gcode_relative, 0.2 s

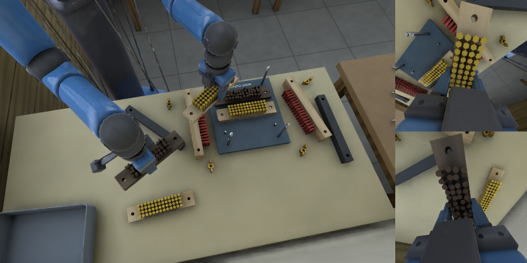R 457 -192 152, 0 0 -100, 100 -5 0, 47. L 430 113 155, 0 0 -100, -100 -6 0, 47. Base. Camera 690 -200 789, -29 26 -92, 69 72 -1

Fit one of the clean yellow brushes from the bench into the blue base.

T1 G91 G1 X-5.5 Y-51.6 Z-5.6 A0.1 B0.0 C-4.6 S38.1
T2 G91 G1 X0.0 Y0.0 Z0.0 A0.0 B0.0 C0.0 S38.1
